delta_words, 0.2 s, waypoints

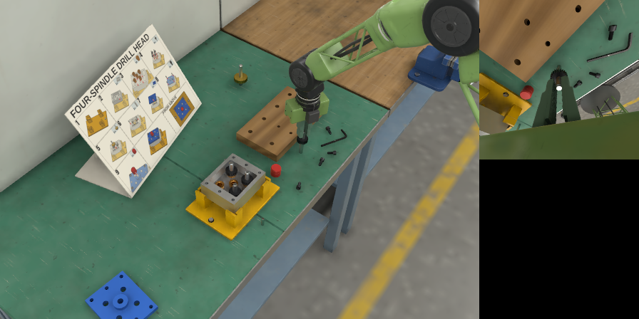R 185 1129 1075, 0 100 0, 92 0 38, 11. Base. Camera 1202, 0 75 66, 100 0 0

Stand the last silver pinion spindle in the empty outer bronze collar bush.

R left 2 up 3 near 2 tipaway 0 close 11 B500500500
